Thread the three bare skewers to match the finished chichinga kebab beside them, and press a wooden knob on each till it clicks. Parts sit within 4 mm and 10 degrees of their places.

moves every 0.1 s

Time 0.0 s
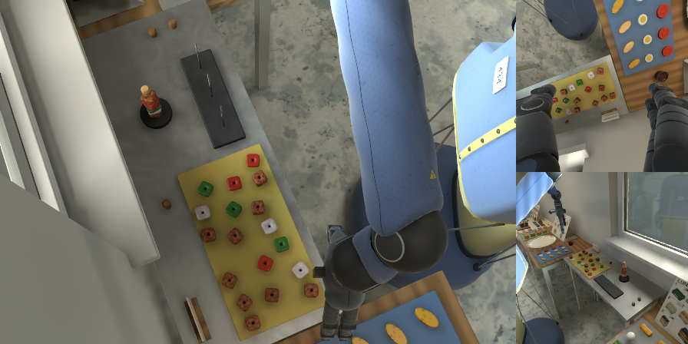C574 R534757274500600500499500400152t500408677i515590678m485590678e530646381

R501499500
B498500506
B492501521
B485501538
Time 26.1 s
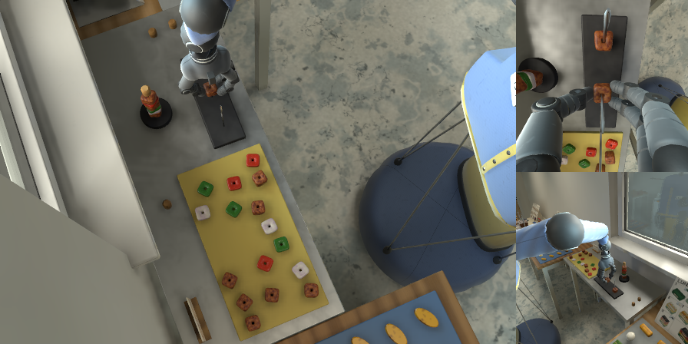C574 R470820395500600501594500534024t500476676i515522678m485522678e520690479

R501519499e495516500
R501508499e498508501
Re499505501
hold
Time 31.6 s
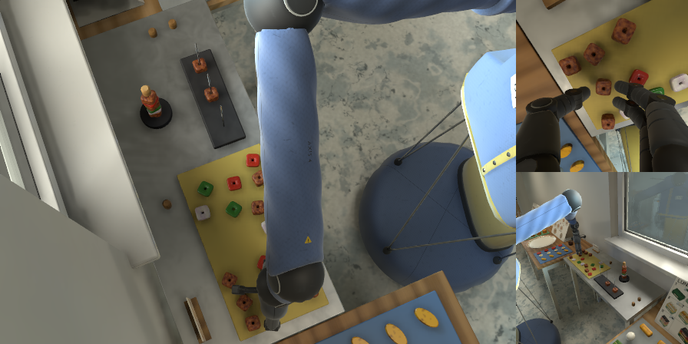C574 R508821272500600500506500600039t500468677i515530678m485530678e510687369

R500506501500498500500
R500513502500496500500
R501515501
R501513500
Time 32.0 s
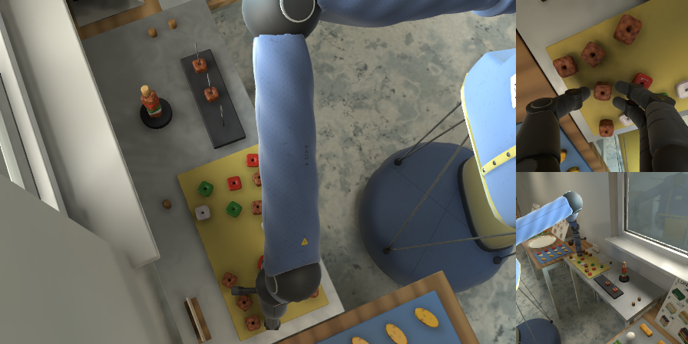C574 R508827272500600500503500600039t500468677i515530678m485530678e510689369

R501508500
hold
hold
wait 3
R501499501
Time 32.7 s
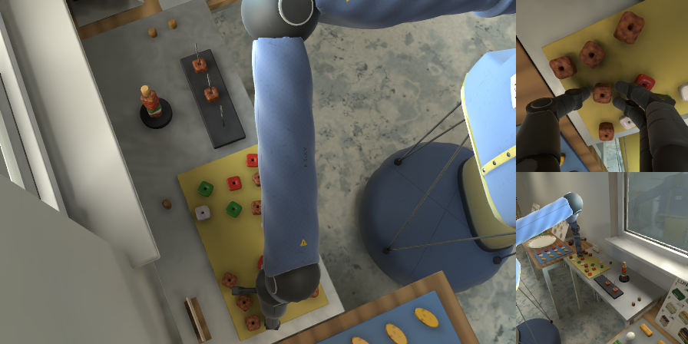C574 R508828273500600500503500600039t500468677i515530678m485530678e509691368

hold
R501499500
hold
hold
Rt500505500i500494500m500495500
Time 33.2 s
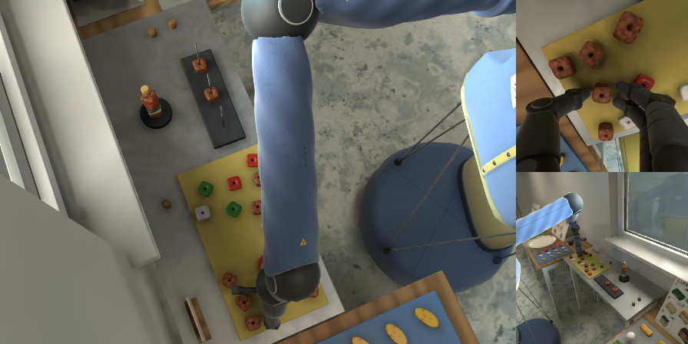C574 R508828273500600500503500600039t500469677i515530678m485530678e509691369

hold
Rt500505500i500494500
Rt500505500i500494500m500495500
Rt500505500i500494500m500495500
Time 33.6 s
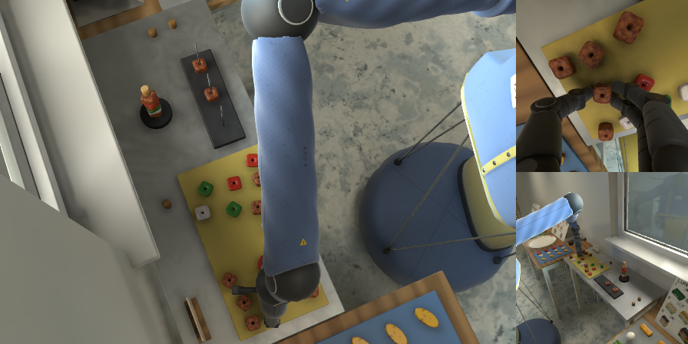C574 R508828273500600500503500600027t500474677i515524679m485524678e509691369

Rt500499500i500499499
Rt500502499i500497499m500499500
Rt500505498i500496498m500498499
Rt500509497i500494498m500497498
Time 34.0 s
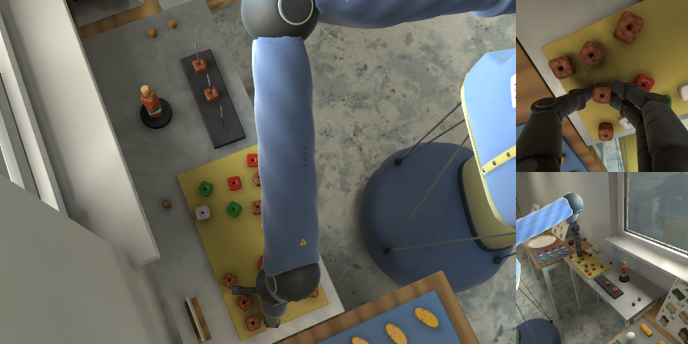C574 R508828273500600500503500600026t500474677i515523678m485523678e509691369

Rt500509497i500493498m500495498
hold
Ri500493498
R501496500t500507498
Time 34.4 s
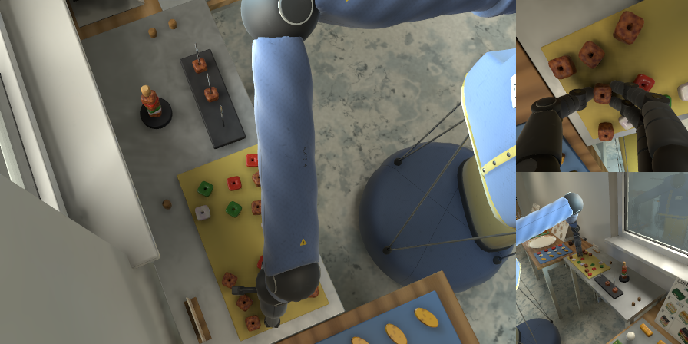C574 R508828273500600500503500600024t500476676i515523678m485523677e509691369

R501490500
R501482500
R500475502
R498469510500502500500
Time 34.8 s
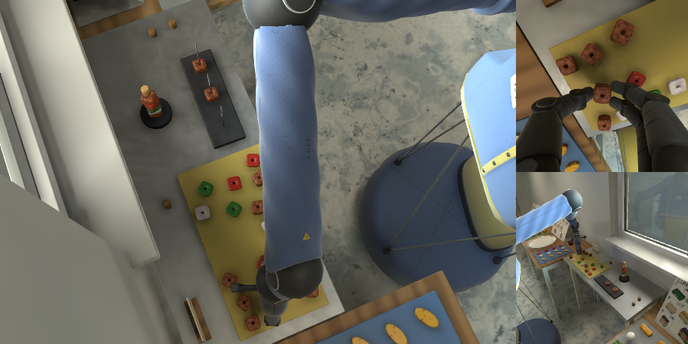C574 R508822273500600500503500600024t500476676i515523678m485523677e510687371

R494464522500505500500
R491463534500510500500e499476537
R489465542500515500500
R488469546500518500500
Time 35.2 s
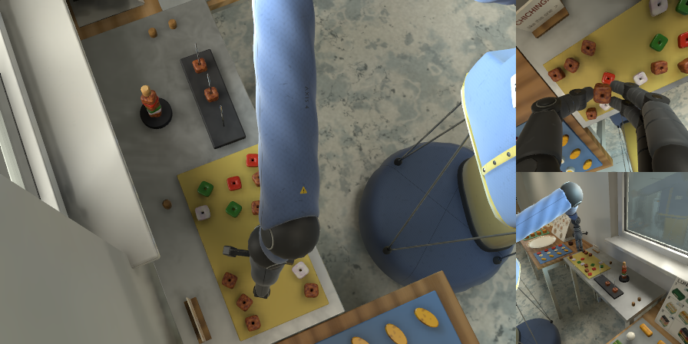C574 R504805289499600499520501598024t500476676i515523678m485523677e509676386

R487473547501518499500
R486475547501519499500
R486476547501519500500e502490548
R487478549501519500500e504490548
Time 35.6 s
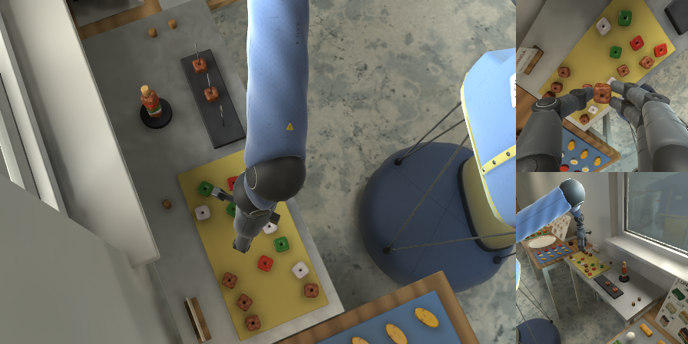C574 R497795310499600499546501589024t500476676i515523678m485523677e509671409

R487479550501519499500e505493549
R487481550501519499500e506495548
R486482551501519500500e507497548
R486483550501518500500e508497547
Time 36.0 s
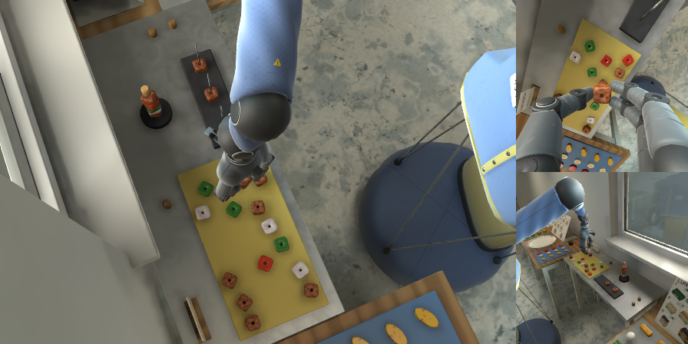C574 R491787332499600499569501572024t500476676i515523678m485523677e512668431

R486484550501518500500e510498546
R486486551501519500500e513497544
R486487552501519500500e519486539
R486488552501518500500e520486538
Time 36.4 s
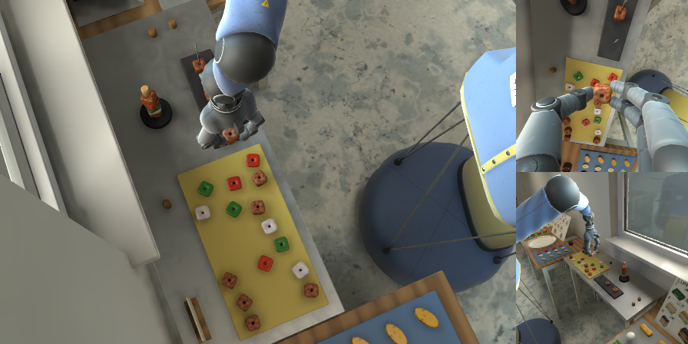C574 R485783352500600499585501553024t500476676i515523678m485523677e518665451

R487489550501515500500e517495538
R488493545501511500500e513503534
R490495534501506500500e510502525
R495498521501502500500
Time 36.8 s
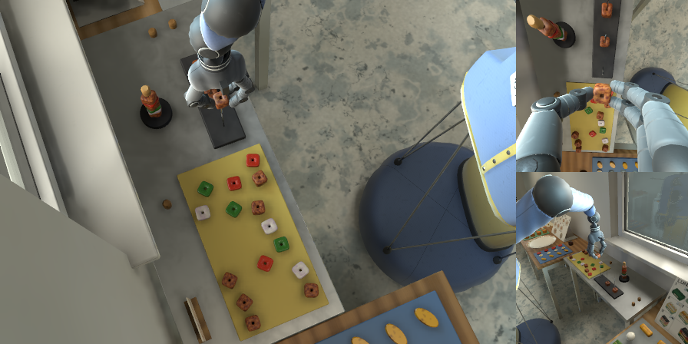C574 R480780371500600499593500538024t500476676i515523678m485523677e525664465

R498498511
R500498505
hold
hold
hold
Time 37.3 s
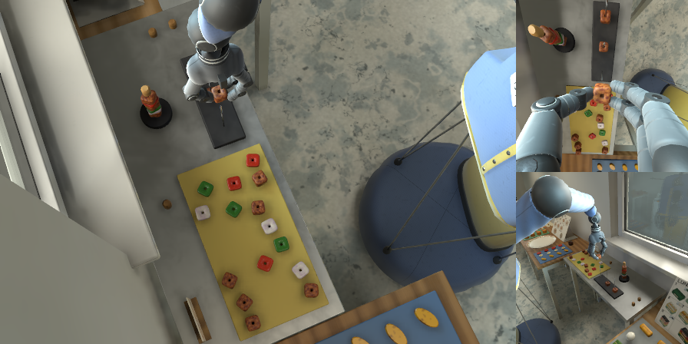C574 R479780374500600500593500538024t500476676i515523678m485523677e526664467

hold
hold
R501498498
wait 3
R500508501500501500500
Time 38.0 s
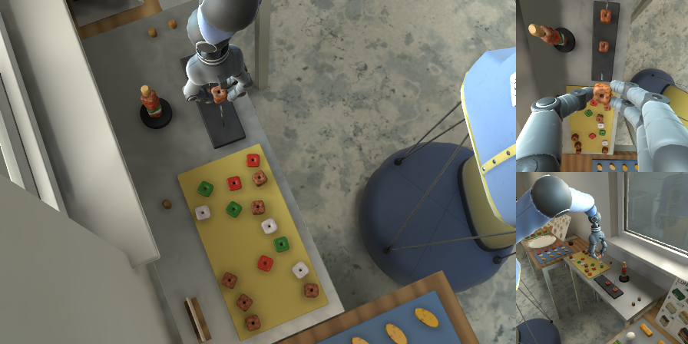C574 R479780374500600500593500538024t500476676i515523678m485523677e526664467

R499519502
R499528502500501500500
R501530500
R502523499e493513500
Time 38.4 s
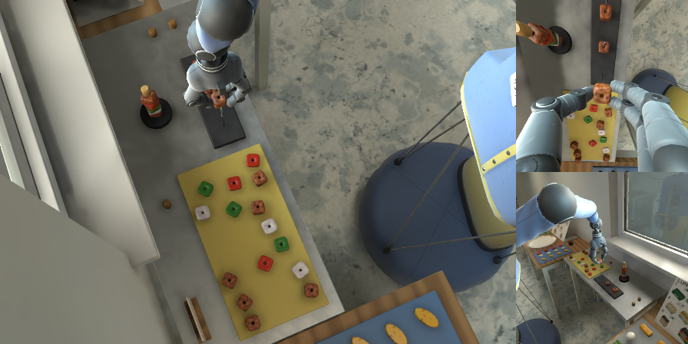C574 R478790375500600500593500536024t500476676i515523678m485523677e522670467

R502514499
R501508499
R501511499
R501521499
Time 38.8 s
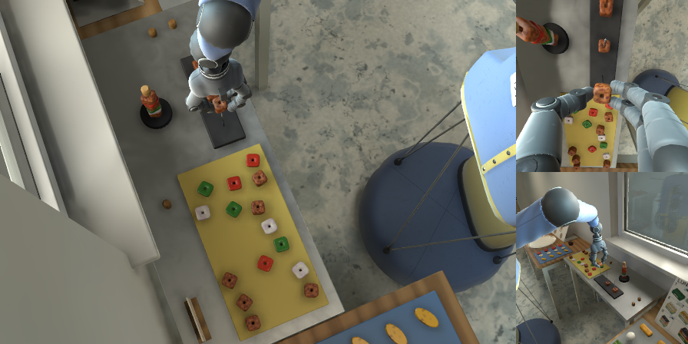C574 R478796375500600500593500536024t500476676i515523678m485523677e521673467

R501530500
R501536500e490521498
R501539499e489522497
R501539499e489524497
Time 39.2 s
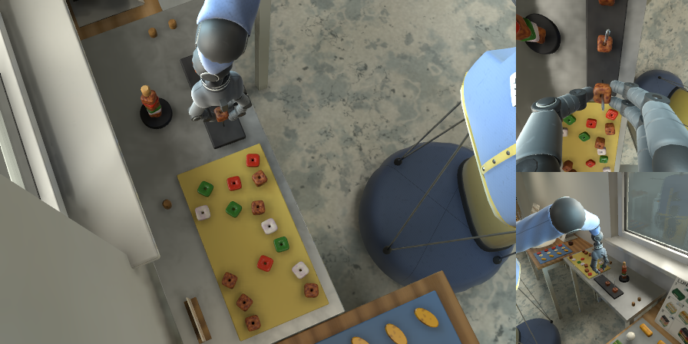C574 R478812375500600500593500536024t500476676i515523678m485523677e516681465

R501537500e490525498
R502529499e492521499
R502519499e495515501
R501508499e498507502
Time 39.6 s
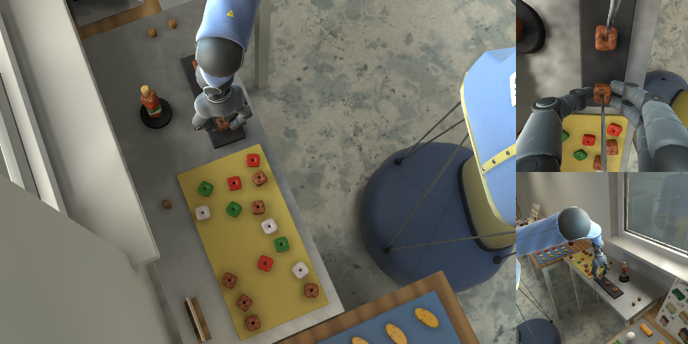C574 R478825375500600500593500536024t500476676i515523678m485523677e513689464

hold
R501498499
hold
Rt500505499i500495499m500496499
